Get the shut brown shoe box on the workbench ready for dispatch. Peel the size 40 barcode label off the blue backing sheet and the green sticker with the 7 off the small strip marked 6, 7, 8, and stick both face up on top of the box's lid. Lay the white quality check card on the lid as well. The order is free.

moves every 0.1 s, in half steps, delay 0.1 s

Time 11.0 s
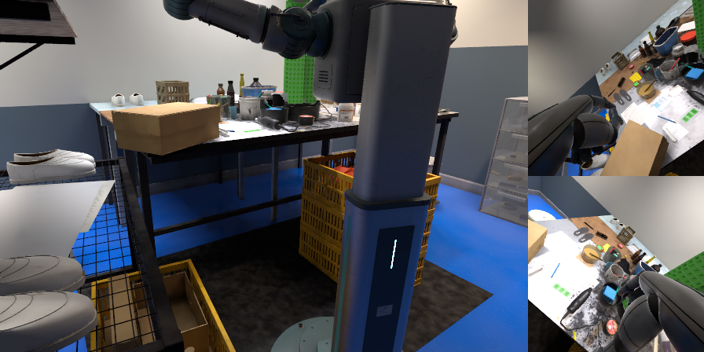C517 R541469610503600496439505579056t515496622i515598620m506537586r491531578l482532570e636427559 L465442557500600501554501416000t533422595i529389615m505471574r492474568l481472564e452453477

R492602497490502493500t500511500i500494502 L519592553504522501500
R492600497492502494500t500511500i500496501 L519590550504522501500
R493600495492502494500t500509500i500491501 L520590551504524501500
R493602495490502493500t500507500i500490501 L519590553504524501500
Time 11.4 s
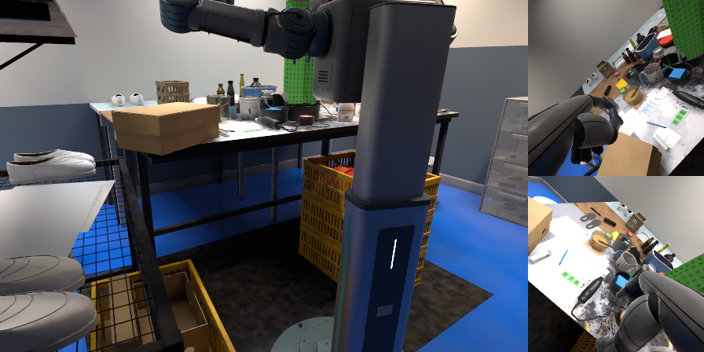C517 R540494609508599488441514580037t515510622i515589622m506537587r491531578l482532570e633434566 L469465571499600504537503407000t533422595i529389615m505471574r492474568l481472564e450463476

R491602499490502493500t500506500i500489501 L519590553504522501500
R491600499492502494500i500492500 L519590553503522500500
R492600497492502494500t500504500i500489500 L519592553503524500500
R495580497493502495500t500504500i500489500 L517590552504522501500
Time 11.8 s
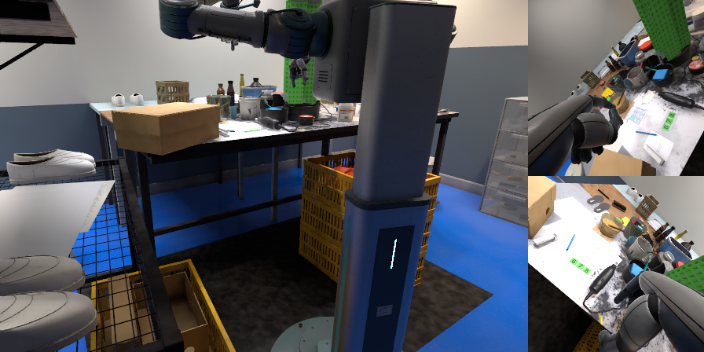C517 R538517608513597481443523579025t515517622i516576623m506537587r491531578l482532570e627442571 L473484582500600505520505402000t533422595i529389615m505471574r492474568l481472564e449465478

R497558498495502497500t500506500i499496500 L517592552504522501500
R498530499t500507500i500496500 L517592549504522501500
Rt500507500i500498500 L516594546504522501500
Rt500502499i501492499m500499500 L512596538504520501500
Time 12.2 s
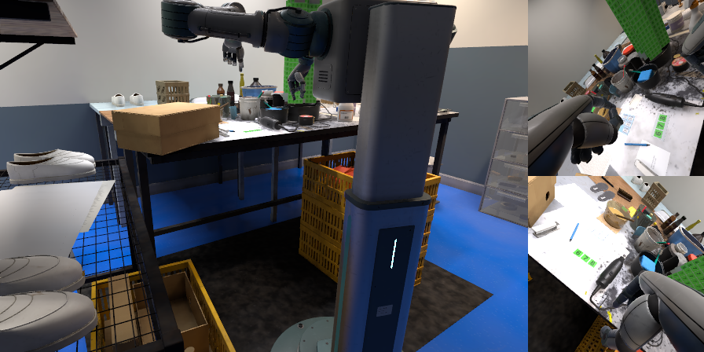C517 R538525607515597479444526579014t515524622i515569623m506537587r491531578l482532570e624445572 L477504593500600507503507400000t533422595i529389615m505471574r492474568l481472564e449466483

Rt501511496i502483497m500498497r500499497l501499497 L508602530503516500500e498522523
Rt500502500i499500500m500500501r500500499l501500500 L503604520503512500500e501520520
Rm500501501r500501500l500500501 L500606510501510498500e500518514
R500500500m500501502r500501501l500501502 L497604508501510498500
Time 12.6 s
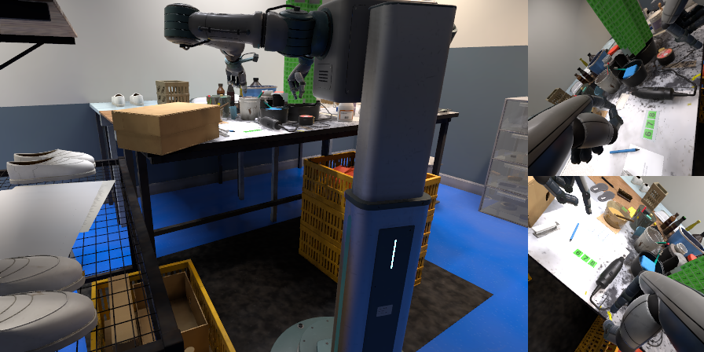C517 R538525607515597479444526579007t515528621i515564622m506536586r492531577l482532569e624445572 L478527598501600508493508401000t533422595i529389615m505471574r492474568l481472564e449470487

L498606506500508500500
L497606505502506501500
Ri500501500 L498604503502506501500
L499584502
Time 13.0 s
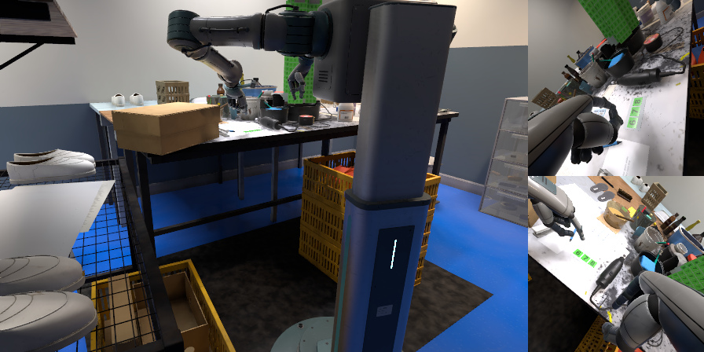C517 R538525607515597479444526579010t515527622i515567623m506536587r492532578l482532570e624445572 L478550599501600508487509401000t533422595i529389615m505471574r492474568l481472564e450474493

L500564500
L500534500
L498512499500500500500
hold
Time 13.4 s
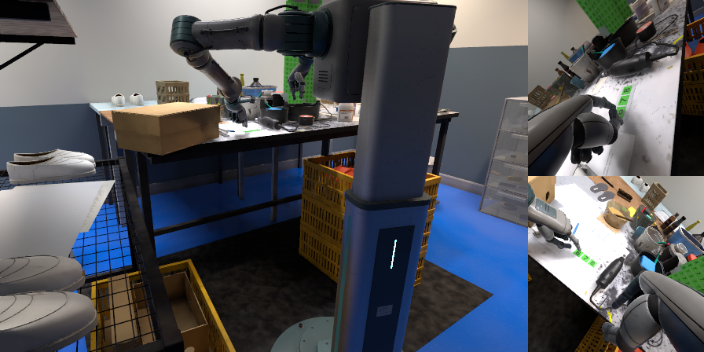C517 R538525607515597479444526579011t515527622i515568623m506536587r492532578l482532570e624445572 L478559599501600509486509401000t533422595i529389615m505471574r492474568l481472564e450476496

hold
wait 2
L499500502
L497506500
L497510500
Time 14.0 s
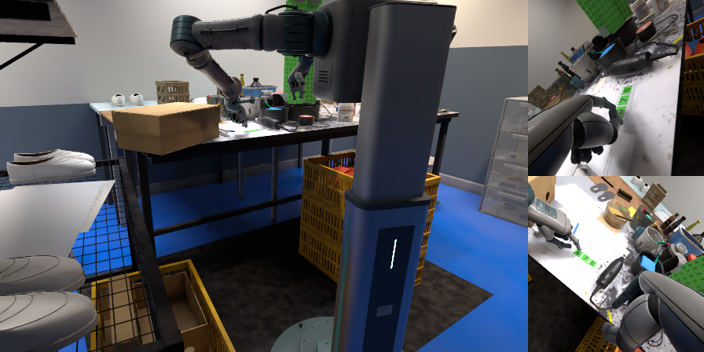C517 R538525607515597479444526579011t515527622i515568623m506536587r492532578l482532570e624445572 L478559599501600509486509401000t533422595i529389615m505471574r492474568l481472564e450476496

L496512502
L496512502
L497512500
L498510499e500508497
